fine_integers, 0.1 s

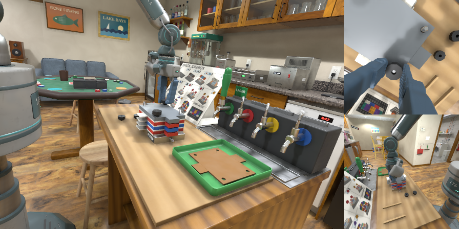R 602 -195 119, -1 0 -100, -26 96 0, 28. Camera 228 -828 295, 53 79 -30, 84 -53 10
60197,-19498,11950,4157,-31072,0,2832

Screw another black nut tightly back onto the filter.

60908,-19458,11799,-4099,-31151,14,146
